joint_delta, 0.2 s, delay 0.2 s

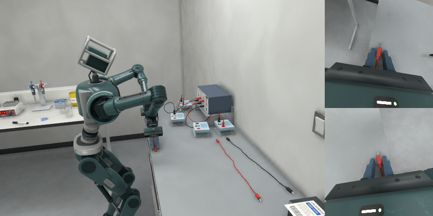R joints 107 24 -136 124 91 -94 10, 308 -264 18, -9 -70 -70, -99 12 0, 22. L joints 106 21 -133 116 83 -94 -5, 373 237 16, 9 69 -72, 99 -13 0, 22. Torso joints 366. Base. Camera 38 -1619 765, 22 91 -34, 96 -26 -6

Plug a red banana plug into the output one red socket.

R496498499497497502501500 L498500498497498501498500 B500500500
